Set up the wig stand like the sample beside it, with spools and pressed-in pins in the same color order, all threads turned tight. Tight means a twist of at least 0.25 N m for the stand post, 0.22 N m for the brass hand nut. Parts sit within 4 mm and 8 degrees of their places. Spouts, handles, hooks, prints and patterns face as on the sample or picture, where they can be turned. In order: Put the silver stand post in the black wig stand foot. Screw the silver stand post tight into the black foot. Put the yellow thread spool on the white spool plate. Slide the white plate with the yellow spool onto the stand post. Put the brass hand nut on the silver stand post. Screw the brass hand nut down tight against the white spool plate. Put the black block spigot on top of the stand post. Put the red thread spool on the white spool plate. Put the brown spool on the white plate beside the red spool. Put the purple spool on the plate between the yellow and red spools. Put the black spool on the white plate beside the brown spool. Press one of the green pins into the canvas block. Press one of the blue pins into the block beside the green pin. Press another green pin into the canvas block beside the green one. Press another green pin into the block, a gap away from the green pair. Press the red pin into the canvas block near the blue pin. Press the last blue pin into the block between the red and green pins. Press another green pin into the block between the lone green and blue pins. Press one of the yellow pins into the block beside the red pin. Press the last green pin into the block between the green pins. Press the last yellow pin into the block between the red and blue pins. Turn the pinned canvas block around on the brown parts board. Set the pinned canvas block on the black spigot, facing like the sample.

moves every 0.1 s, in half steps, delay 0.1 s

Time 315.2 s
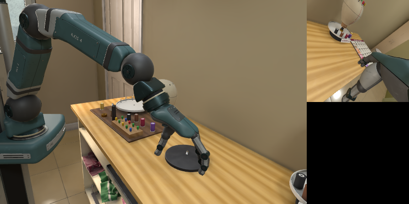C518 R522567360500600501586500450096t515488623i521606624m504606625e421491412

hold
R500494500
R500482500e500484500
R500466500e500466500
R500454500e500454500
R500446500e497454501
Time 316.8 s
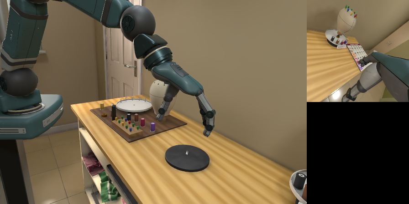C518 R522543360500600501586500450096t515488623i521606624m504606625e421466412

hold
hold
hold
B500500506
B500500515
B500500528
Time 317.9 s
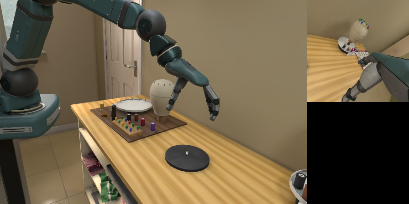C518 R531543383500600501593500463096t515488623i521606624m504606625e423466421

B500500578
B500500581
R497498501 B500500583
B501500584
B500500582
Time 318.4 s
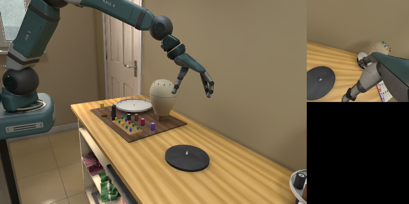C518 R538543430500600501600500490096t515488623i521606624m504606625e425466436

B500500579
B500500574
B501500567
R502500501 B501500559
B500500550
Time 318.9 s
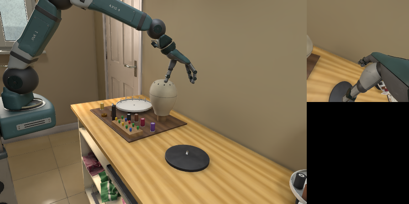C518 R533543477500600501598500518096t515488623i521606624m504606625e422466451

R501500498 B500500540
B500500529
B500500517
R500500500 B500500509
R501498498 B502500515
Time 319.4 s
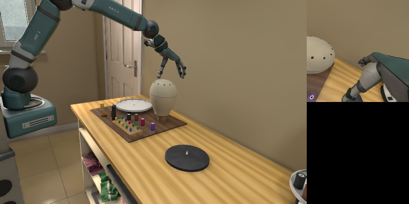C518 R526543497500600501595500531096t515488623i521606624m504606625e419466458

B504500531
R499502504 B505500549
B506500557
R498498499 B506500554
B505500542
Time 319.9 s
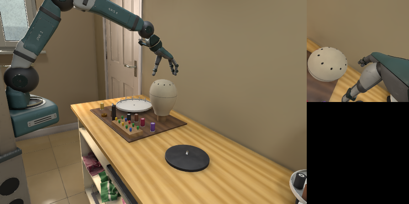C518 R517543518500600501591500542096t515488623i521606624m504606625e416466465

B502500523
R501500498
R501500496
hold
hold
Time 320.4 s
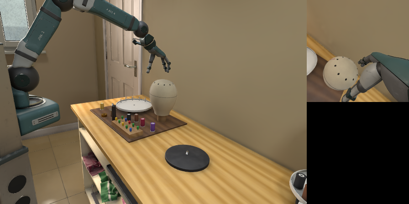C518 R511543530500600501587500549096t515488623i521606624m504606625e414466469

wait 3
Ri501500500
Ri502500500m501500500
Rm502500500
Rm502500500
Ri501500500
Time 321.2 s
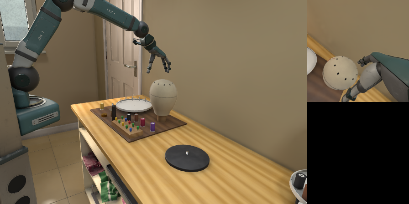C518 R511543529500600501587500549096t515488623i523605624m506606625e414466469

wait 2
R482508505500498500500t500502501i500497501m500498500
R460516513500494500500t500511501i500485501m500488500
R437526520500490500500t500512501
R423536526500488500500t500512501i500489500m500488500
R414546528500486500500t500508501m500495500
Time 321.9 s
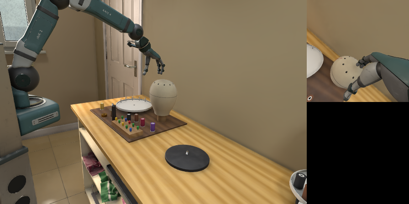C518 R502547532500600501585500553082t515497624i524591626m506596625e411465469

R410554529500484500500t500504499i500497500m500495500
R409560530499484502500t500502498m500495500
R411564531499484502500t500498500i500497500m500496500
R413566530499484502500t500513500i500491500m500489499
R413566530500484500500t500504500i500498500m500498500
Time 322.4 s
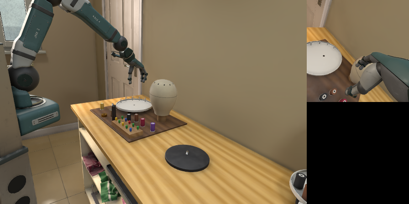C518 R480562539500600500577500564069t515503625i524587626m506588625e404462470

R413566530500482500500t501517499i500494500m500494499
R411568529500482500500t500499499i500503500m500503500
R413568530500482500500t500495500i500504500m500504501
R415568530499482502500t499491500m500505501
R420570528499482502500
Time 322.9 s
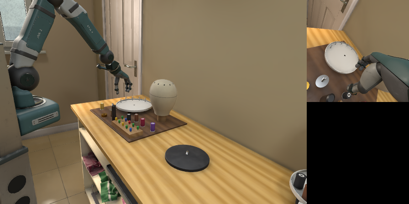C518 R458579546500600500565500576061t515510625i524586626m506586625e402463475

R427574526500484500500
R444574518500488500500
R463568512500492500500
R481554507
R492540504
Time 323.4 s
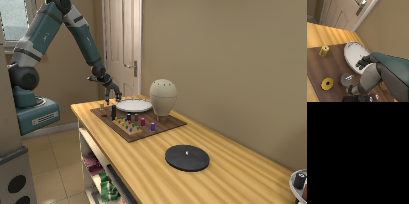C518 R444597551500600499557500582066t515507625i524587626m506588626e405469486

R499522502
hold
R500500500
hold
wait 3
R500516500t500504500i500496500m500495500
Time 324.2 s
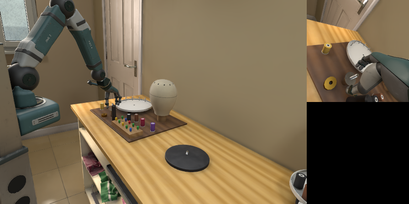C518 R444601551500600500557500582066t515507625i524587626m506588626e407472490

R499534502
R499540502t500504500i500496500m500495500
R500532500t500504500i500496500m500495500
R499518497i500495500m500495500
Rt500504500m500494500
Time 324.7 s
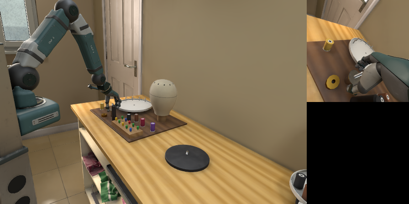C518 R444608551500600500557500582056t515511625i524582626m506582626e410476494

R500502500t500504500i500495500m500494500
Rt500504500i500495500m500494500
R500500500t500504500i500494500m500494500
Rt500504500i500494500m500494500
Rt500505500i500494500m500499500
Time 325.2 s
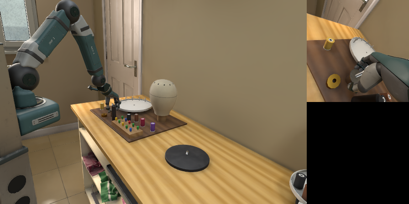C518 R444609551500600500557500582043t515516625i524575626m506573626e410477495

Rt500500499i500494500
Rt500504499i500498499m500496498
Rt501511498i499495498m500492497
Rt501517497i499494498m500491497
hold
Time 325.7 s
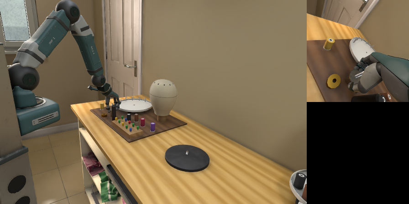C518 R444609551500600500557500582038t515517624i524570625m506571625e410477495

Rm500493498
Rt501514498
hold
hold
R500498500
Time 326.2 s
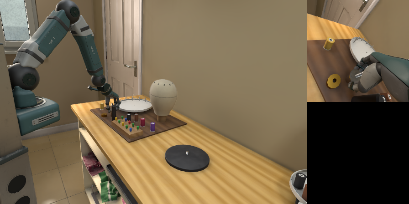C518 R444609551500600500557500582037t515519624i524570625m506570625e410477495

hold
hold
R500480500
R504460501
R515436507500502500500
R528422511500504500500t501515497i499493499
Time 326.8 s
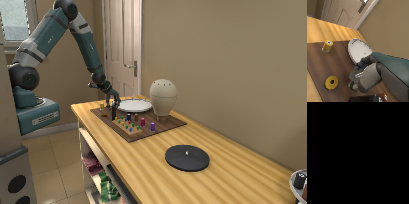C518 R445604551500600500557500582037t515518624i524570625m506570625e409474493

R547414510500508500500t501517497m500492498
R561416504500510500500t501519496i499491498m500491497
R573432481500516500500t501520496m500490497
R581454454500520500500
R584474432500524500500
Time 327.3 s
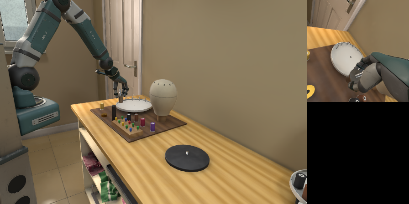C518 R459585551500600500564500576035t515519624i524569625m506569625e405467482

R582488423500524500500t501519496i499489498m500492498
R580496418500524500500i499490498
R579500413500524500500
R580500412500524500500t502519495
R579500413501524498500
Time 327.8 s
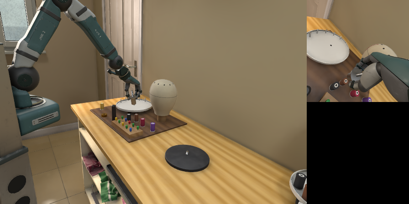C518 R479583531499600500580501561030t515522624i524567625m506567625e410466474

R579498413501524498500
R579498413500524500500
R579498413498522499500
R579500413498522499500
R577500413500522500500
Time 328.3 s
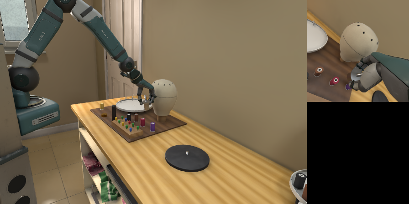C518 R498583510499600500590501543030t515522624i524567625m506567625e417467468

R578500411501522498500
R574500410501522498500
R570502409500520500500
R567504406498520499500
R566506403498520499500
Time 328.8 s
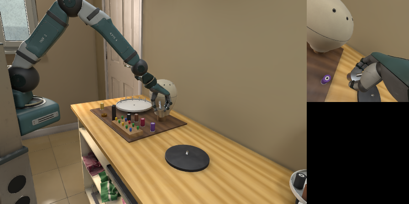C518 R517584488499600500597501524030t515522624i524567625m506567625e426471462

R562506402501520498500
R558508401501520498500
R556508400500518500500
R555508402498518499500
R557510404499518497500
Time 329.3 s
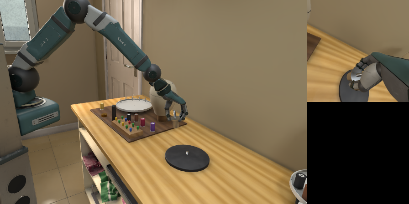C518 R532586464499600500600501507030t515522624i524567625m506567625e435477454

R554512408501516498500
R546518420500514500500
R537522436500510500500
R521528458499506497500
R510528480
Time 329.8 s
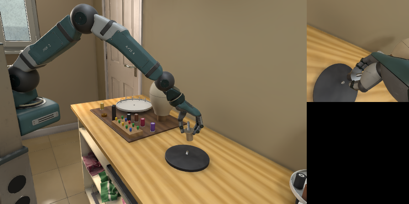C518 R544591444499600500600501495030t515522624i524567625m506567625e443486446

R502518492
R501506498500500500500
hold
hold
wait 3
R500498500499498504500
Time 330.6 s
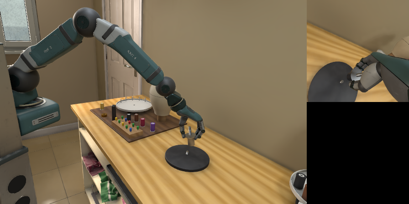C518 R545595443500600500600500494030t515522624i524567625m506567625e446489445

R502498501497496510500
R504498499496494513500
R504496499497494516500
R504498499497494516500
R504498499498494514500
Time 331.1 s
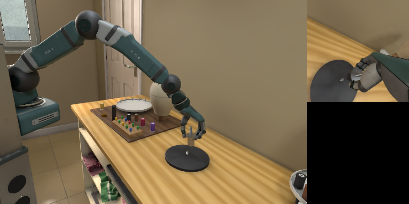C518 R545594442490599498599510498030t515522624i524567625m506567625e447491444

R504498499497494510500
R500498500498494508500
hold
Rt503519495
hold
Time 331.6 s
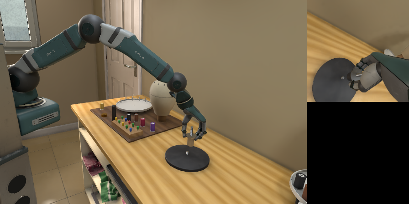C518 R546594442483598495598517502030t515522624i524567625m506567625e450494445

hold
hold
hold
hold
R499510504
R496524505
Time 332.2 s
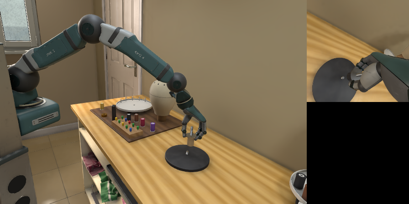C518 R546594442483598495598517502030t516522624i524567625m506567625e449494445

R491534508499498502500
R491534508
R494530506
R497522503
R500512500
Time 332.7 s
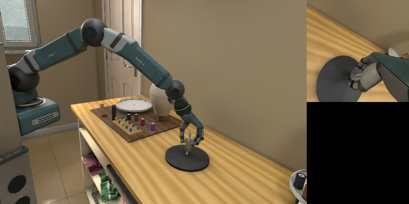C518 R544603444482598495598518503030t516522624i524567625m506567625e451497445

hold
hold
Rt500519495m499493498
hold
R500504500
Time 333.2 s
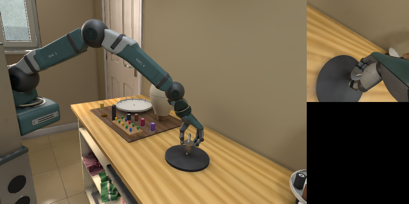C518 R544604444482598495598518503030t516522624i524567625m506567625e452498445

R500510500
R497514501
R497516501500500500500
R500498500
R502488501
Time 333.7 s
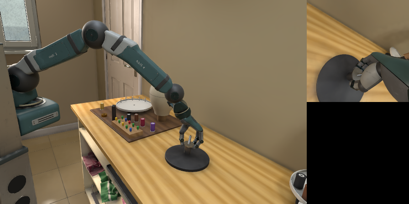C518 R544606444482598495598518503028t515524624i524566625m505567625e452499445

hold
hold
hold
hold
R501480496
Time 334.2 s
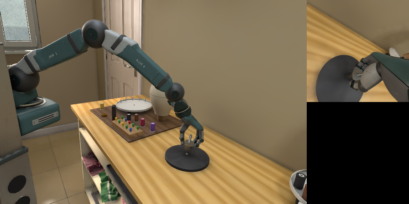C518 R544604444482598495598518503028t515524624i524566625m505567625e452498445

R504464493
R507458490500502500500
R507466492
R504480495
hold
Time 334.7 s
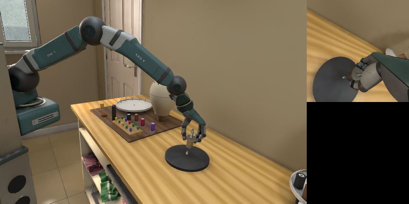C518 R546597442482598495598518502028t515524624i524566625m505567625e451496445

hold
R500498500
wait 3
R499496502499496497500
R498494506495492494500
R498492508494488494500
R496492507492486493500
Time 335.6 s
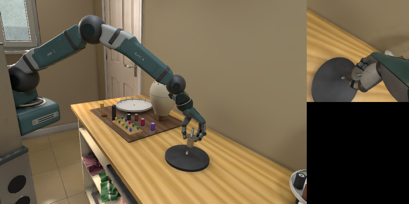C518 R546596443485599493599516506028t515524624i524566625m505567625e450495445

R498490506492486491500
R498492506494486494500
R498492506494490494500
R499494504495492496500
hold
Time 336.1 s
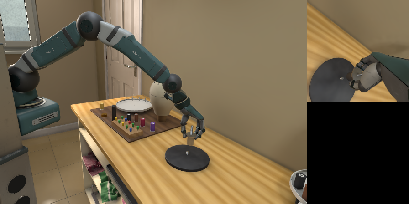C518 R545595444492599486598511516028t515524624i524566625m505567625e448492446

hold
hold
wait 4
R496510501
R492524504
R490534505
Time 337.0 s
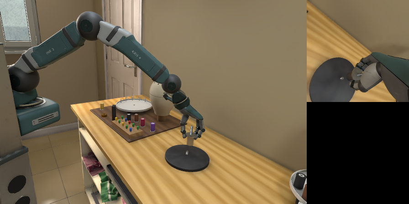C518 R545596444492599485598511517028t515524624i524566625m505567625e448492446

R491534503
R493530502
R496522501
R497512501
hold
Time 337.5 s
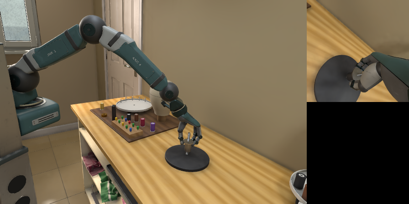C518 R543604445492599485598511517028t515524624i524566625m505567625e450494446

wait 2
R500500500
R500504500
R500508500
R500510500
R500510500
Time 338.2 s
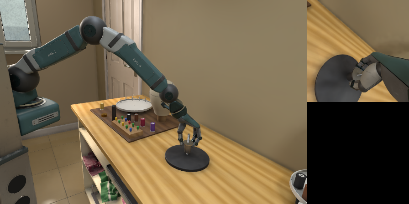C518 R543605445492599485598511517028t515524624i524566625m505567625e450495446

R500508500
hold
R500504500500500500500
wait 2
R498504499t501511498i499495499m501495499
Rt500503500i500499500m500499500
R498502499t500498500i500501500m500501500
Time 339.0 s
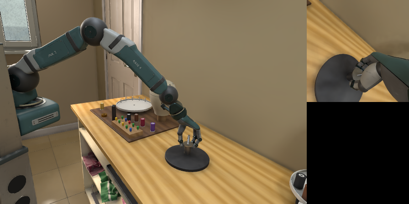C518 R543607445493599485598510517029t515523624i524567625m506567625e451496446

R500502500500500500500t500497500i500503500m499504500
R504498499505508497500t500494500i500508500m500508500
R509496497511516493500t500483500i500520500m500519500
R512492495513522491500t500486500i500516500m501515500
R514494496513522491500t500491500i500510500
R514494496513522491500t500498500
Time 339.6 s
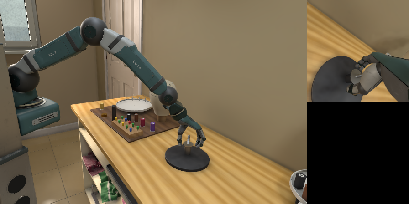C518 R545606444496600492600505506062t515508624i524585625m506585625e451496446

R513494498513520491500
R517496512508510494500
R523498526503500497500
R531500528501496498500t502505500
R536500518500496500500t501507500
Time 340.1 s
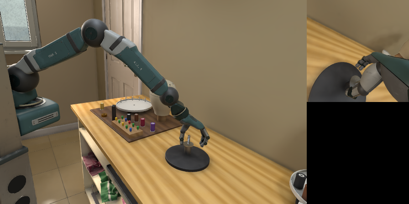C518 R550605447500600500600500497069t515502624i524586625m506586625e452497446

R539498504t500509500
R536500490500500500500t498509501
R530500476499502497500t497509501
R519500466500504500500
R504500461500506500500t495505500
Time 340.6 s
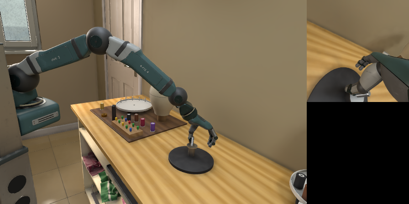C518 R558605446500600500600500496062t519509625i524586625m506586625e455504446

R490502464t494503499
R475502471498504499500t493501499
R466502481t493498499
R464500495t495495500
R465500510500498500500t496494500
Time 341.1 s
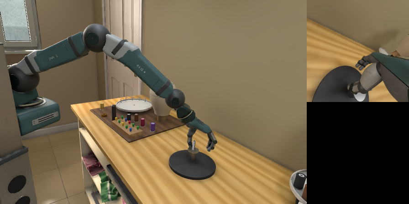C518 R554605439500600500600500492057t515514624i524586625m506586625e454501443

R473500525500496500500t498495500
R483502535499494502500t502497500
R497500537500494500500t503498500
R510500536500494500500t503499500
R522500530500494500500
